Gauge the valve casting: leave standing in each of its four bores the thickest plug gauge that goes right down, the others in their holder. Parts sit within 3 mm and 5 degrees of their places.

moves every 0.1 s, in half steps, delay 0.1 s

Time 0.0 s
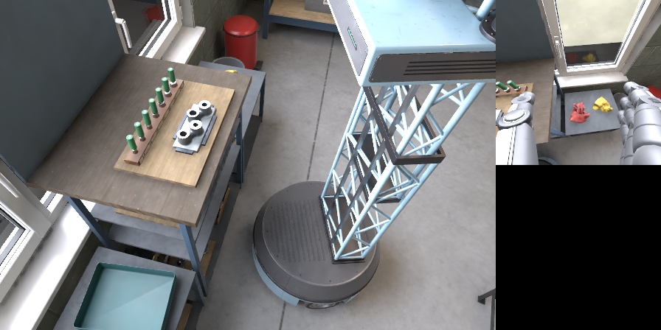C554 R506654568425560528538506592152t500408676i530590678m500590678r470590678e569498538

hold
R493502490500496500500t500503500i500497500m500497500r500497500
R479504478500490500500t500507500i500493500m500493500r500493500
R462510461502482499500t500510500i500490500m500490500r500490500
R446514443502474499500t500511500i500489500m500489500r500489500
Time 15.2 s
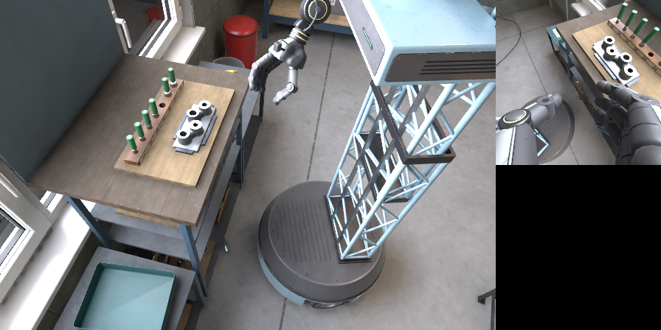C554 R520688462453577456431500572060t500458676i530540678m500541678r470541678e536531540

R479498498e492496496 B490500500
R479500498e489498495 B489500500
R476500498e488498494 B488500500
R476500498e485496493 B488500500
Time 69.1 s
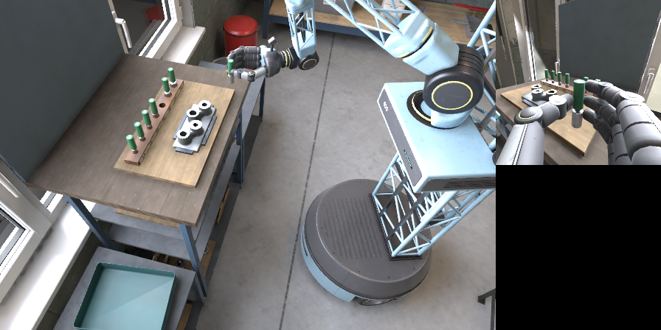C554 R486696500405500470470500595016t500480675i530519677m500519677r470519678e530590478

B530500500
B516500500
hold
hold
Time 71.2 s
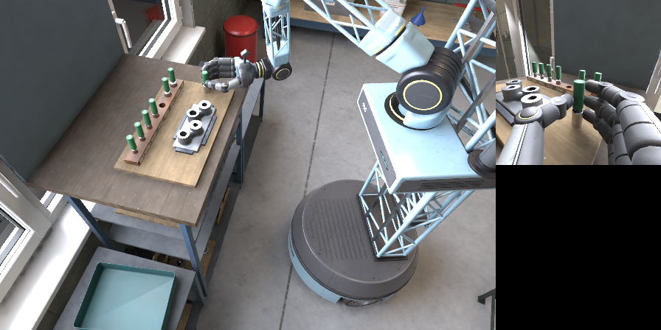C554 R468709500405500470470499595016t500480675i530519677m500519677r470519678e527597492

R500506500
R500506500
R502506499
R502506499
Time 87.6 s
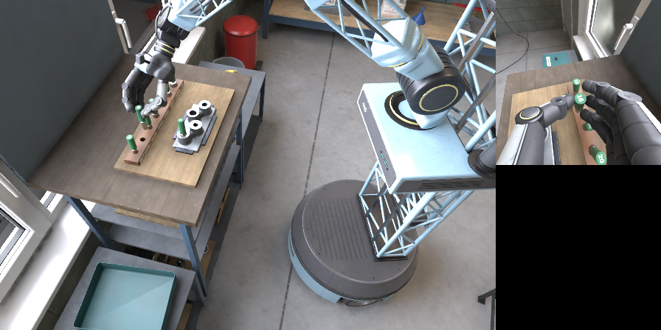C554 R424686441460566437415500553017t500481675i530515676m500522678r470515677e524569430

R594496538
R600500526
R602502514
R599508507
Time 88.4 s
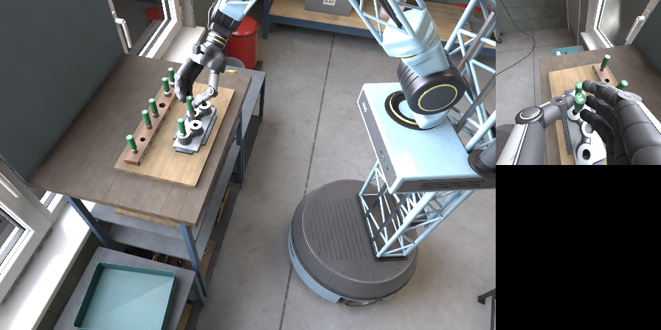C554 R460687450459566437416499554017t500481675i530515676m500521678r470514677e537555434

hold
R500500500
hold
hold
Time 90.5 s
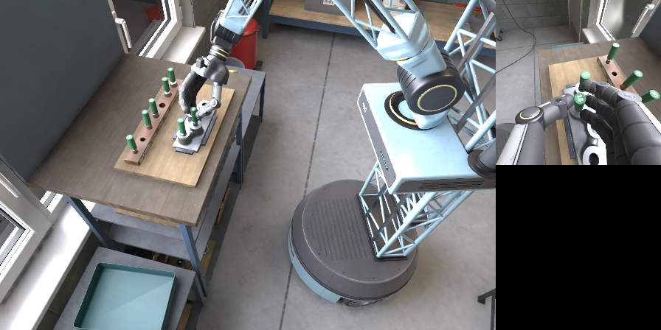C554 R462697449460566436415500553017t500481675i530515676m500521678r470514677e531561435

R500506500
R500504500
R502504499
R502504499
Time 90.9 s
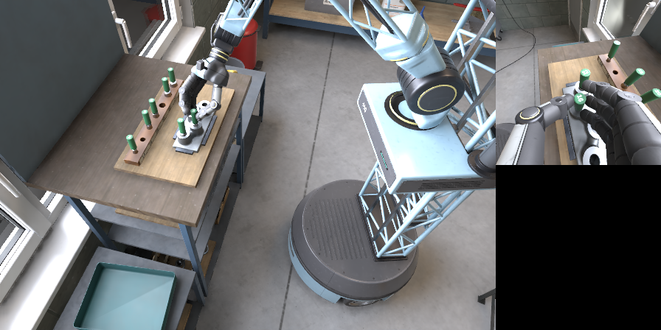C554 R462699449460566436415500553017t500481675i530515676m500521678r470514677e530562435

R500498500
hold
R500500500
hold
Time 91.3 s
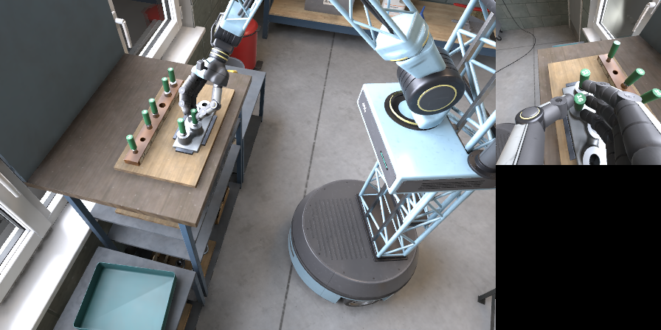C554 R462699449460566436415500553017t500481675i530515676m500521678r470514677e530562435

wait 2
R500498500t500502499m500496499
R500496500t500501500m500499500
R500492500t500499500i500501500m500501500r500501500
R502488499
R502482499t500499500i500502500m500501500r500502500
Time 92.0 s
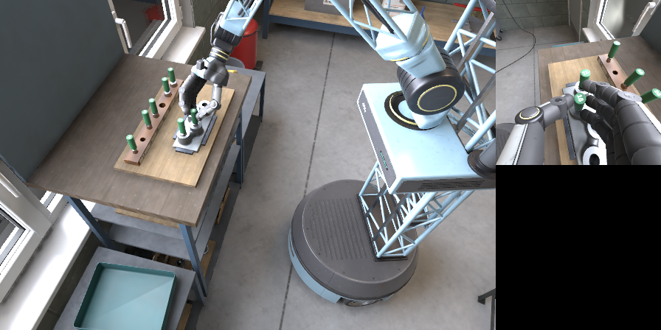C554 R462698449460566436415500553019t500480675i530515676m500523678r470515677e531561435

R498474504t500498500i500502500r500502500
R487460519t500495500i500505500m500505500r500505500
R472450540t500491500i500510501m500508500r500511501
R459460562t500491500i500510501m500507500r500511501
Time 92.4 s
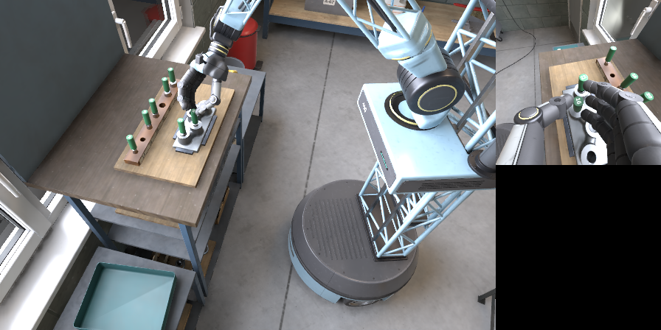C554 R460691452460566436415500553024t500477676i530518676m500525678r470518677e534558436

R448478575i500508501m500503500
R444492583i500505501
R444496583m500499500
R444498583r500501500
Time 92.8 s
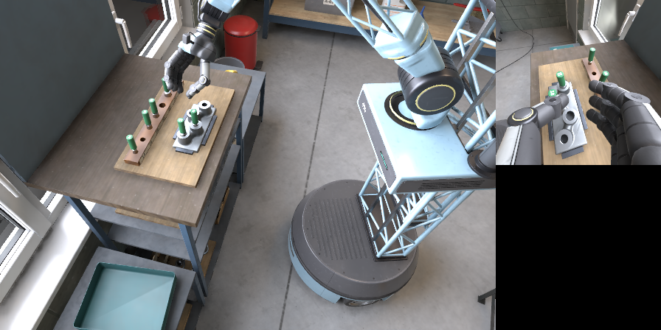C554 R450687466461566436415500553036t500470676i530527678m500530678r470527678e530563442

R444502583m500499500
R447504581500502503500
R450504574
R462506557
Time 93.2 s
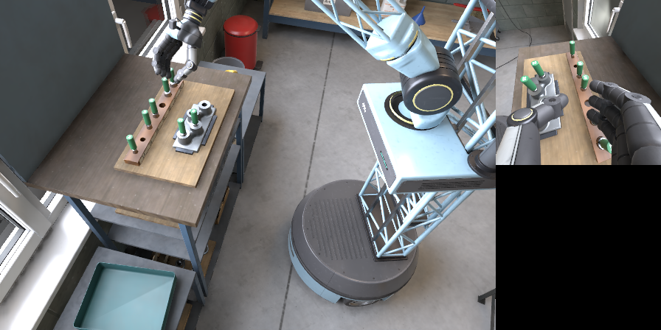C554 R437687486461566436415500553036t500470676i530528678m500529678r470528678e522578455

R476510538
R489508518
R495506504
R499504498
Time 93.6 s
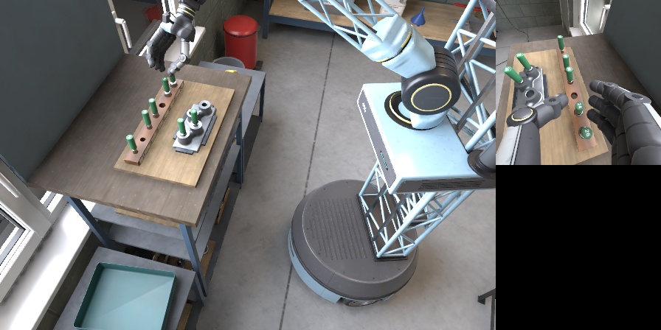C554 R432689493460566436415500553036t500470676i530528678m500529678r470528678e520582459

hold
hold
hold
R499516498
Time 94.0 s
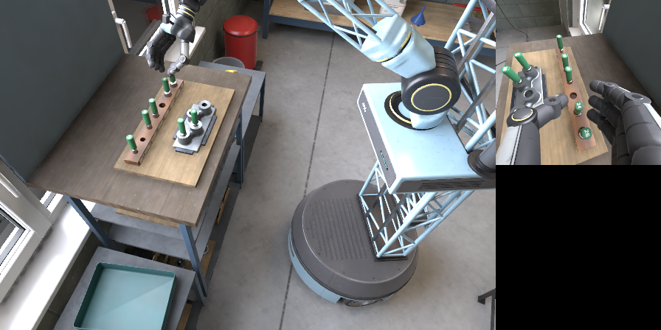C554 R432689493460565436415500553036t500470676i530528678m500529678r470528678e520582459

R499536498
R499548498
R500548500
R500542500
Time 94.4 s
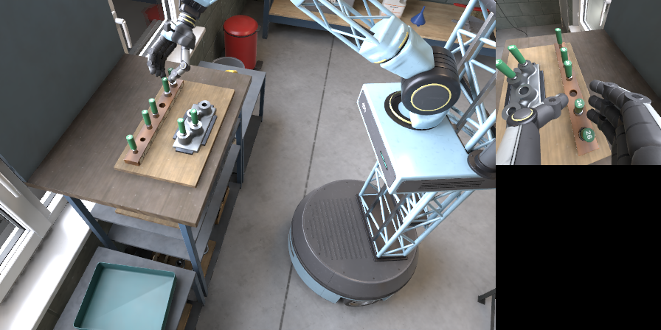C554 R432697492460565436415500553036t500470676i530528678m500529678r470528678e518586460

R500536500
R500520500
R503506500500500500500
hold
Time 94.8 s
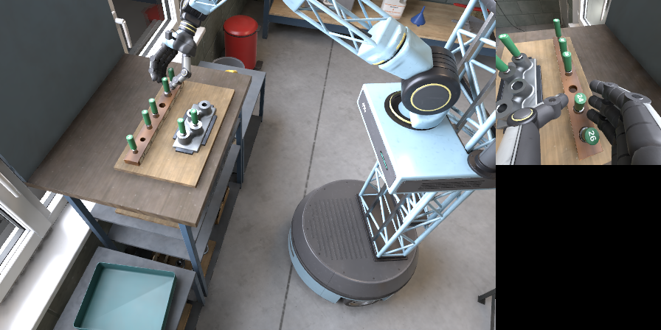C554 R432703492460565436415500553036t500470676i530528678m500529678r470528678e516590461

hold
Rt500501500i500498500m500498500r500499500
Rt500505500i500495500m500495500r500495500
Rt500508500i500491500m500491500r500492500
Rt500511500i500489500m500489500r500490500
Rt500501500i500499500m500499500r500499500
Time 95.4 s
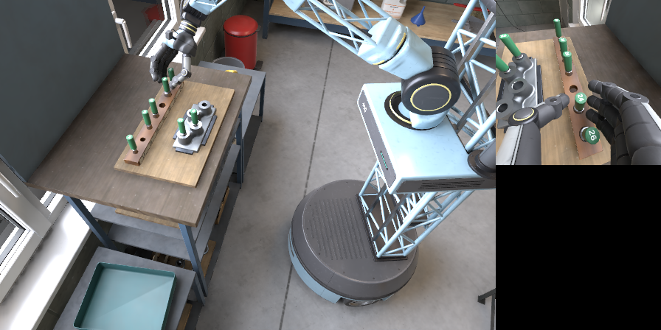C554 R432703492460565436415500553026t500474676i530522678m500523678r470523678e516590461

Rt500504499i500498499m500497499r500498500
Rt500506498i500498499m500497498r500498499
Rt500508498i500495499m500495499r500495499
Rm500495499
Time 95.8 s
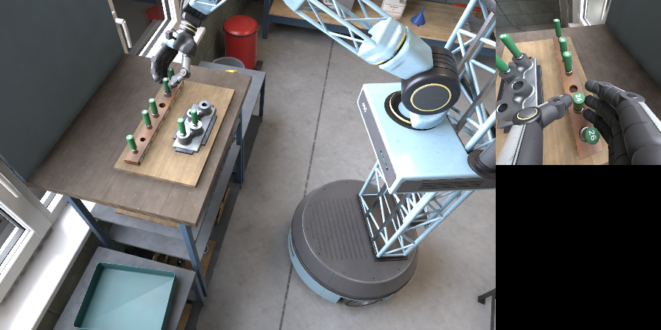C554 R432703492460565436415500553018t500479675i530519677m500520678r470520677e516590461

hold
R500496500i500498500m500493498
R500478500m500492498r500499500
R500456497
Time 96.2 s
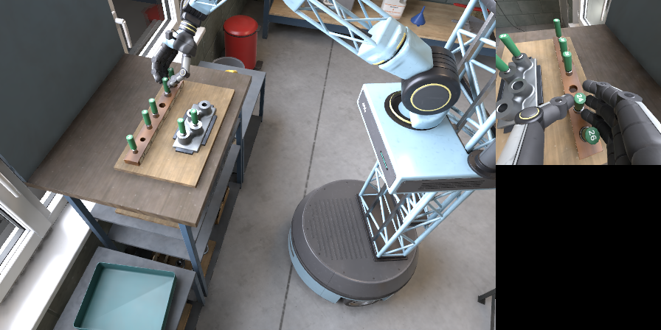C554 R432703492460565436415500553017t500481675i530515677m500521678r470516677e516590461

R509432491r500499500
R519418481t500505499m500492498
R538430460i500499500r500499500
R554452435
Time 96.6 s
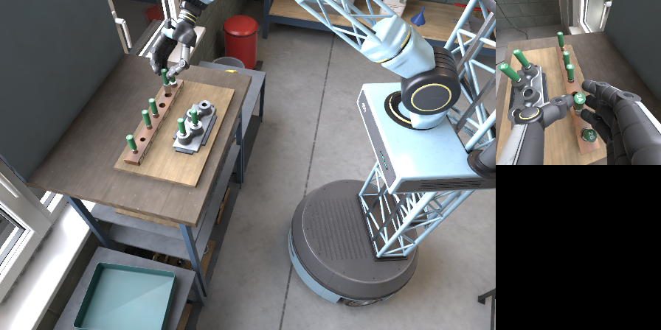C554 R435688490459565436415499553017t500481675i530514677m500521679r470516677e522577455

R567476422
R573490420
R572504423t500506498i500499500m500491497r500499500
R566512427
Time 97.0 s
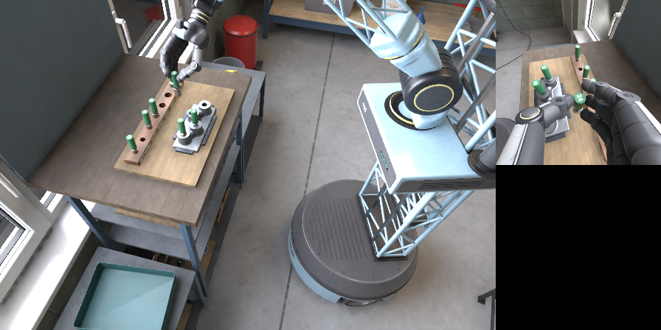C554 R449684473459565436416499554017t500481675i530514677m500521679r470515677e531563444

R547522446
R529528469
R512524489
R503514498
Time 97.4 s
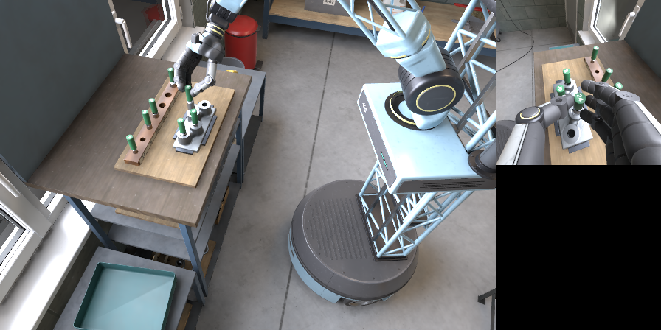C554 R458688463459565436415499553016t500481675i530513677m500521679r470514677e532561441

hold
R500500500
hold
hold
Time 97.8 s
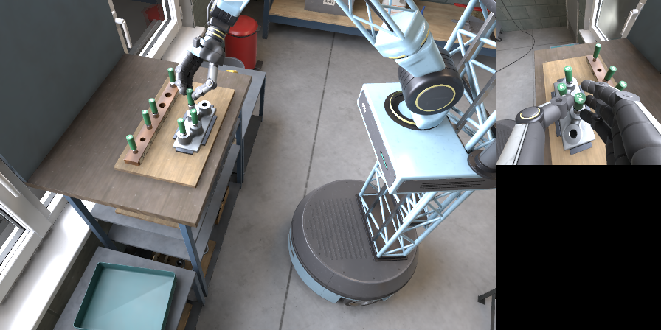C554 R458689463460565436415500553016t500481675i530513677m500521679r470514677e532561441

R500500500
R500502500501500502500
R500504500
R500506500
R501510502
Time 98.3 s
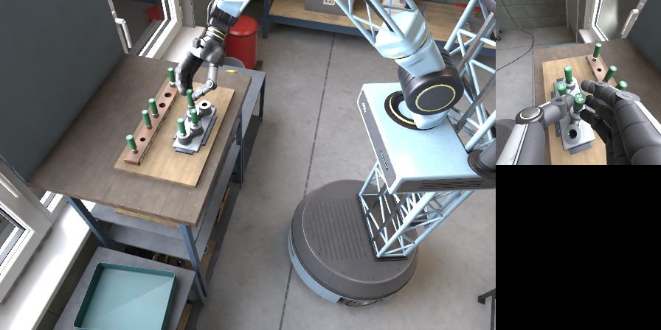C554 R458690463459566436415499553016t500481675i530513677m500521679r470514677e532562441

R501510502m500490497
R500510500
R500510500
R502510499
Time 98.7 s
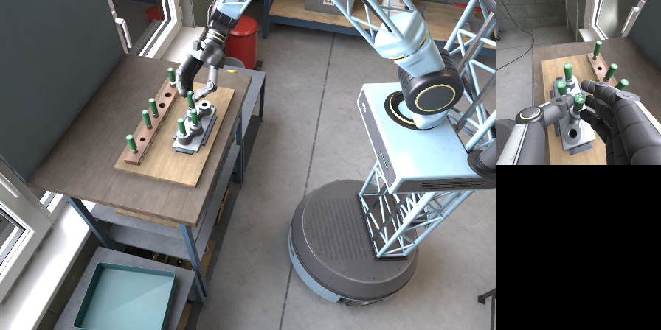C554 R458692463459565436415499553016t500481675i530513677m500521679r470514677e531563442

R502510499
R500510500
R500510500
R500510500
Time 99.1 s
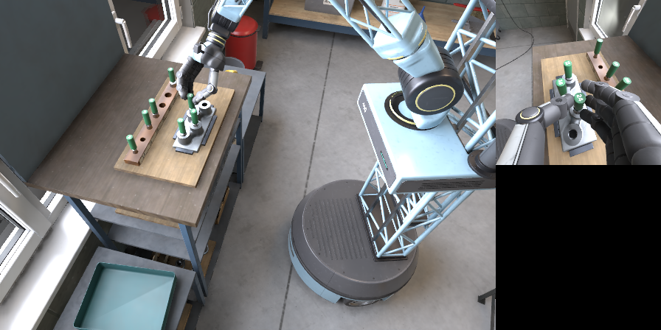C554 R458695463459565436415499553016t500481675i530513677m500521679r470514677e529564442

R503510500
R501510502
R500508500
R500508500
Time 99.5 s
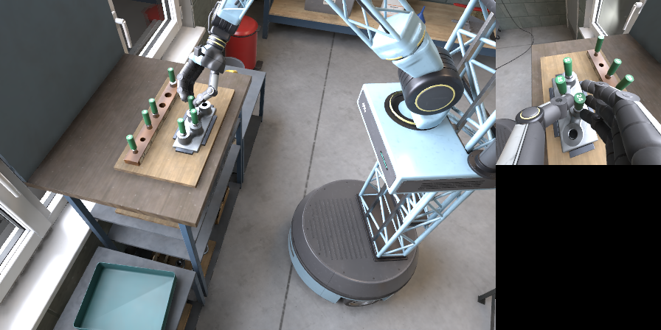C554 R458697463459565436415499553016t500481675i530513677m500521679r470514677e528566442

R500506500
R501504502
R500504500
R500504500
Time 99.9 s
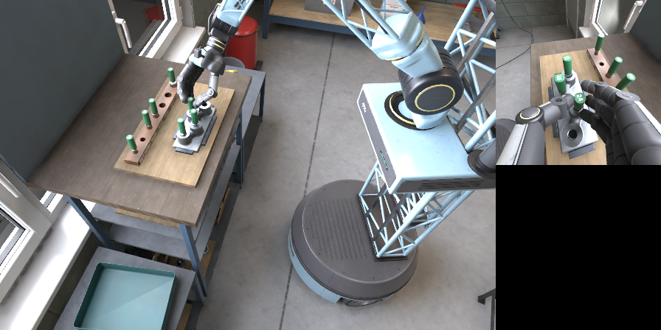C554 R458699463459565436415499553016t500481675i530513677m500521679r470514677e528566443

R500498500
hold
hold
hold
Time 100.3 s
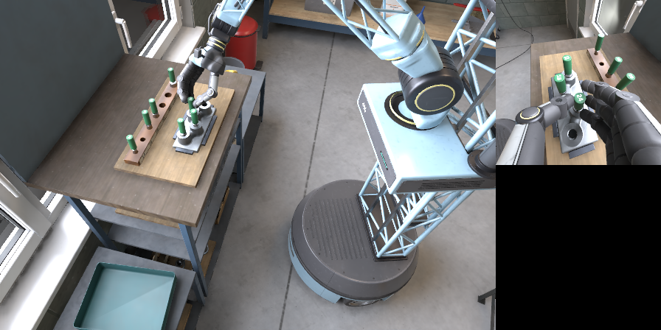C554 R458699463459565436415499553016t500481675i530513677m500521679r470514677e528566443

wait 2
R502498499t500504499m500492497
R502496499t500501500m500497499
R500492500t500499500m500501500
R500490500i500501500r500501500
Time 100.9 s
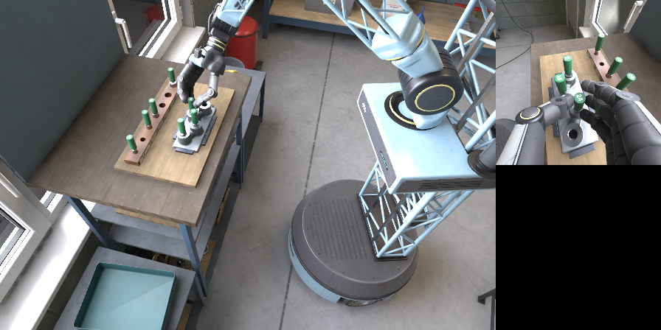C554 R458698463459565436415499553017t500481676i530513677m500521679r470514677e528566443

R500482500t500499500i500502500m500501500r500502500
R499474498m500501500
R484460495t500497500i500504500m500503500r500504500
R465450489t500493500i500510501m500506500r500508501
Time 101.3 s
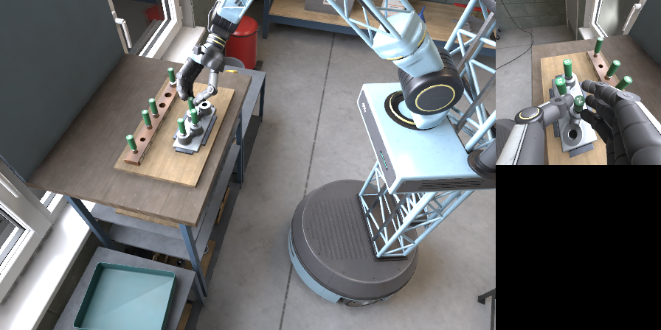C554 R458695463459565436415499553020t500480676i530514677m500523679r470516677e530564442

R440460479t500490500i500513501m500507499r500511501
R421476473m500504499r500510501
R410492472499500498500
R408498473i500503500
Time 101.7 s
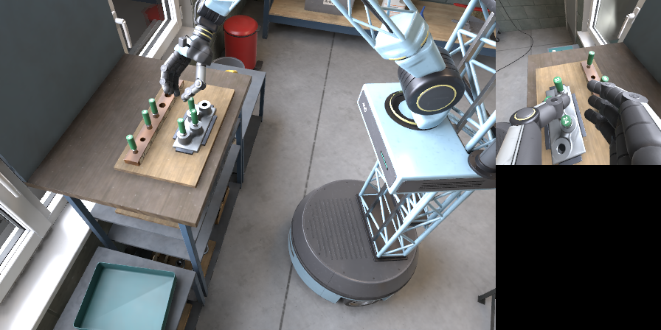C554 R444686458460566436415499553035t500471676i530526678m500529678r470526678e528565438

R413502472
R421504473
R441508481
R460512489
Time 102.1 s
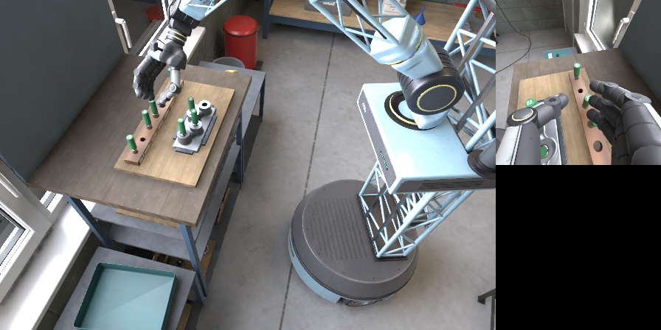C554 R428687453461566436415500552036t500470676i530528678m500529678r470528678e523571436

R479510495
R494508499
hold
R501500502500500500500
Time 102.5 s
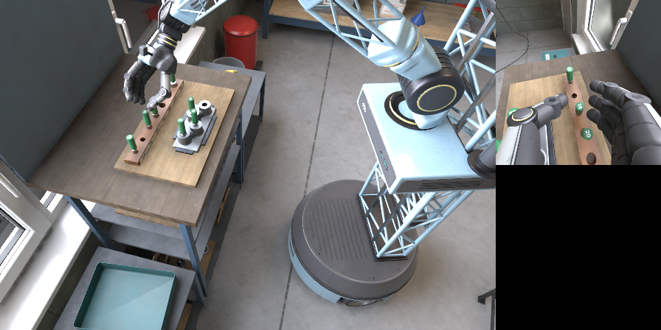C554 R422689451460566436415500553036t500469676i530528678m500529678r470528678e521574436

hold
hold
R500518500
R498536501
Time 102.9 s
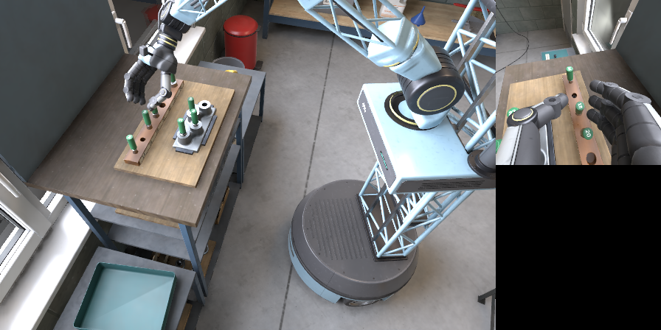C554 R422689452460566436415500553036t500469676i530528678m500529678r470528678e520575436

R496550501
R498550501
R500544500
R500534500
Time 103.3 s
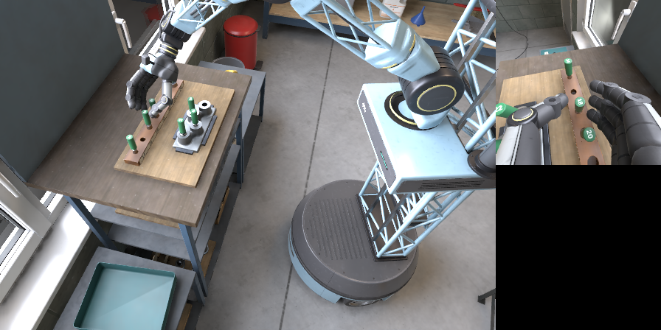C554 R422698452460566436415500553036t500469676i530528678m500529678r470528678e517580437

R500518500
R500506500
hold
hold
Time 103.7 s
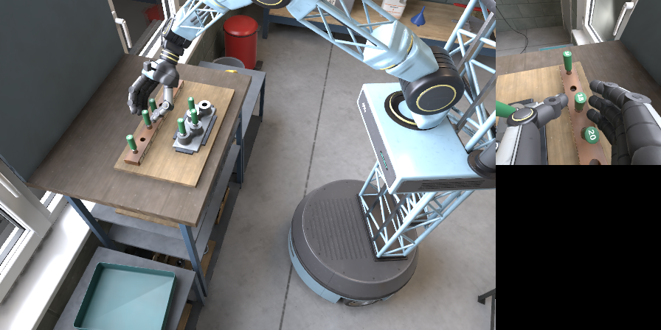C554 R422703452460566436415500553036t500469676i530528678m500529678r470528678e515583438

Rt500503500i500497500m500496500r500497500
Rt500507500i500493500m500493500r500493500
Rt500510500i500490500m500490500r500490500
Rt500505500i500497500m500497500r500497500
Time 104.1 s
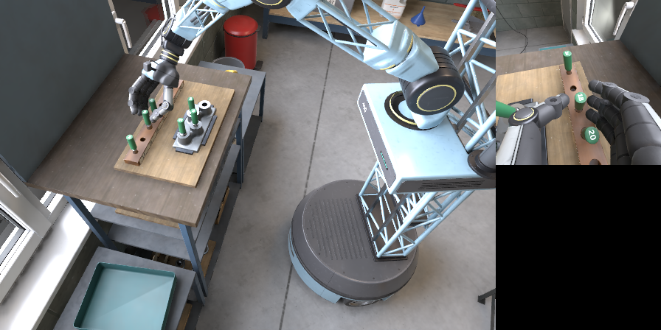C554 R422703452460566436415500553028t500473676i530525678m500525678r470524678e515583438

Rt500504499i500498499m500497499r500498499
Rt500501500i500499500m500498500r500499500
Rt500504500i500496500m500495500r500495500
Rr500496500
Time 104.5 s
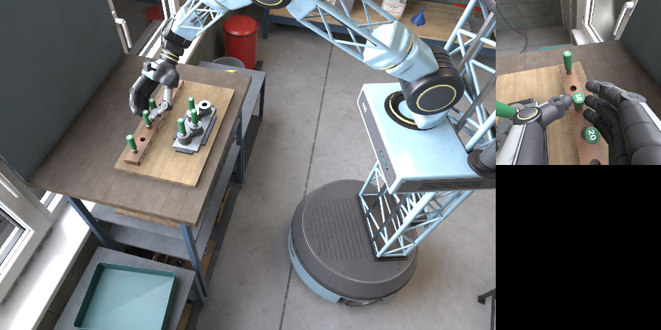C554 R422703452460566436415500553019t500478676i530520678m500520678r470520678e515583438

Rt500499500i500496500m500500499r500496500
Rt500501499i500501500m500498499r500501500
Rt500504498i500500499m500496498r500500499
Rt500508497i500499499m500495499r500499499
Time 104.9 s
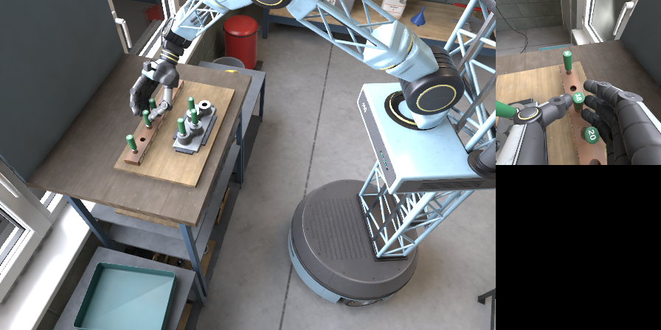C554 R422703452460566436415500553019t500478676i530518678m500520678r470517678e515583438

R502490499
R502472499m500494499
R503446500t500505499m500493498r500499500
R506424505i500499500r500499500
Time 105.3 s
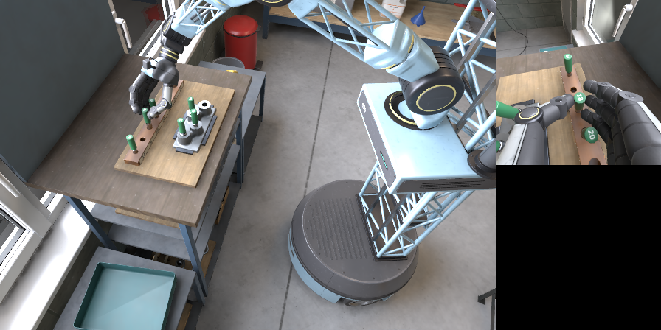C554 R422697452460566436415500553017t500481675i530517677m500521679r470516677e518579437

R519418516m500492497
R538422532i500498500m500491497r500499500
R556436546r500499500
R570452555t500505498
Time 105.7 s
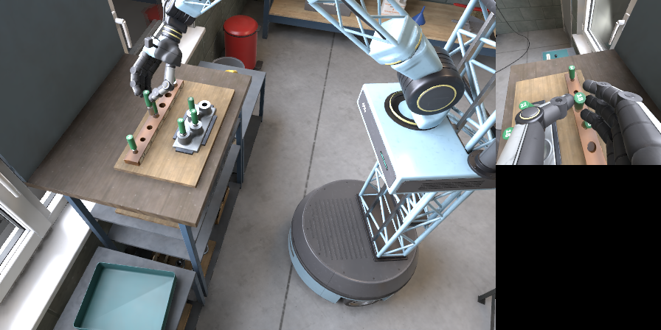C554 R427683456460566436415500553017t500481675i530516677m500521679r470515677e523571437

R577464555
R584468550
R589468541
R594468533
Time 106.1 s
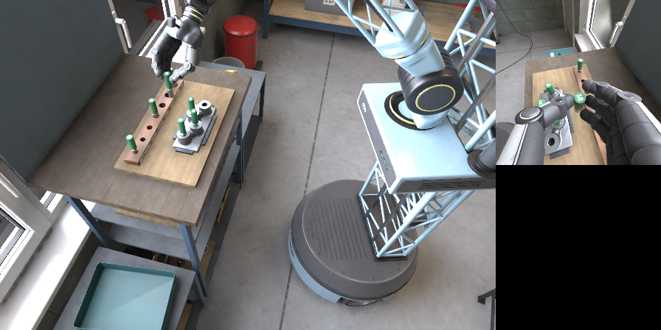C554 R447674469459566436415499553016t500481675i530515677m500521679r470515677e534559442

R592484524
R586514519
R565546514
R539570509
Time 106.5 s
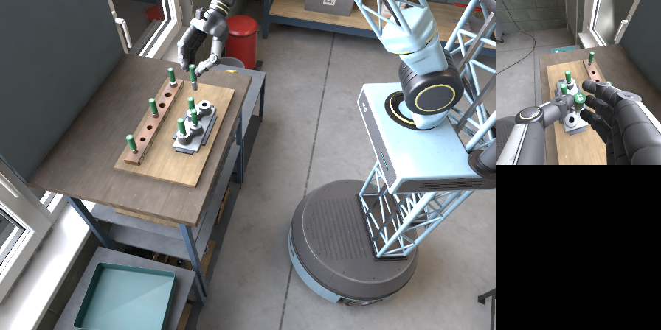C554 R465676473459565436415499553016t500481675i530515677m500521679r470515677e540554444

R518572504
R507560502
R503538500
R502520499
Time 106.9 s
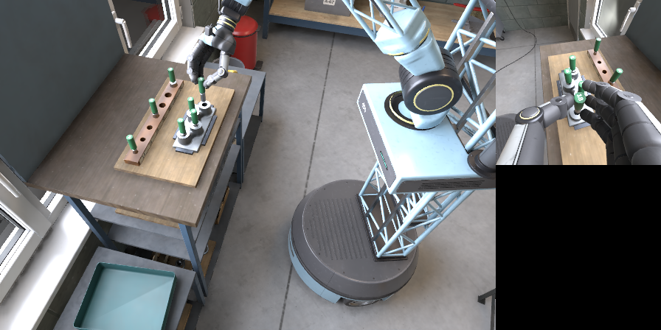C554 R467688474460565436415500553016t500481675i530515677m500521679r470515677e535559447

R500508500
hold
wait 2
R502500499
R504502499
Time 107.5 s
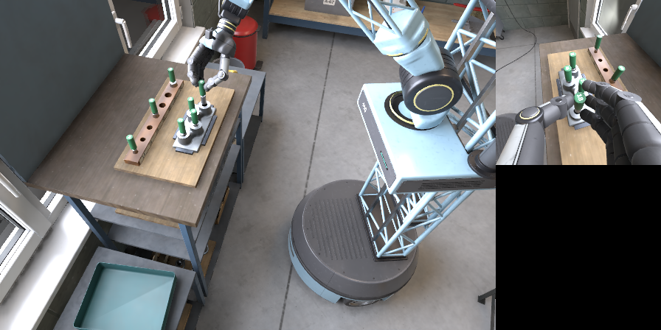C554 R467690474460566436415500553016t500481675i530515677m500521679r470515677e533561448

R503504500
R502506499
R500510500
R500512500
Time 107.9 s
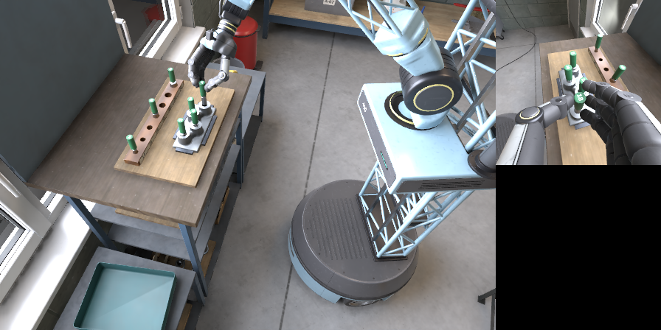C554 R467691474460566436415500553016t500481675i530515677m500521679r470515677e533562448

R501510502
R501510502
R500510500
R500510500
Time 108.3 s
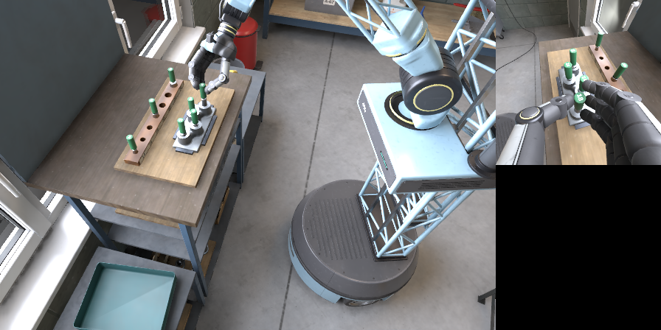C554 R467693474460566436415500553016t500481675i530515677m500521679r470515677e531563448

R500510500
R501512502
R500512500501500502500
R500510500t500504499m500490497r500499500
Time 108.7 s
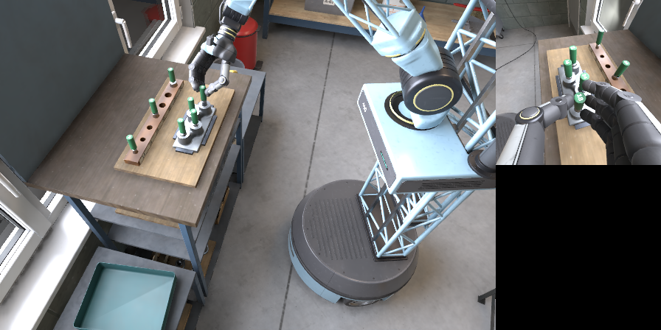C554 R467696474460566436415500553016t500481675i530515677m500521679r470515677e530565449

R502508499
R500510500
R500510500
R500506500
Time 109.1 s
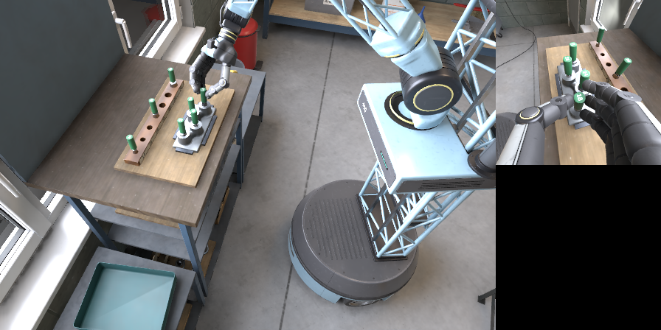C554 R467698474460566436415499553016t500481675i530515677m500520679r470514677e529566449

R500504500
R500504500
R500500500
hold
